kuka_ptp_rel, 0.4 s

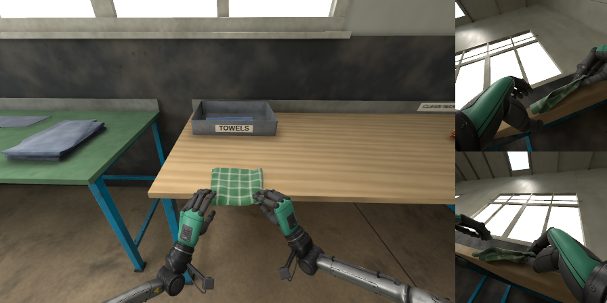R joints 54 42 -85 76 61 67 1, 591 -96 12, 75 66 -7, 8 1 100, 0, tips 15 37 125, 22 51 126, 5 51 126, -13 47 122, -28 49 109. L joints 41 35 -73 83 -110 -60 155, 580 51 -6, 89 -44 -13, -14 0 -99, 67, tips 15 -6 125, 21 -88 125, 4 -88 125, -13 -88 122, -27 -88 110. Torso joints 179. Base. Head 0 20. Camera 187 0 444, 85 0 -53, 0 -100 0

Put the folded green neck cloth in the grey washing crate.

L: PTP_REL {A1 1.94, A2 -3.49, A3 0.00, A4 -4.12, A5 -0.05, A6 0.94, A7 0.77}
